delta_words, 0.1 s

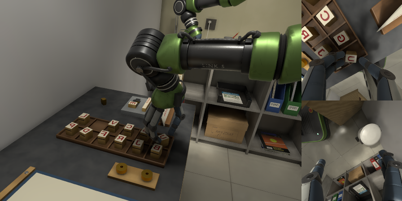R 204 238 987, 0 100 0, -69 0 72, 126, tips 0 -75 146, 12 74 147, -12 74 147. L 61 320 462, 0 100 0, 83 0 56, 34, tips 0 26 145, 12 -25 147, -12 -25 146. Base. Camera 363, 3 44 90, 100 -8 0

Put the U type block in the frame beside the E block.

R right 0 tipaway 0 L down 7 tipaway 0 open 1t500501499i500500500m500501500 B500500500
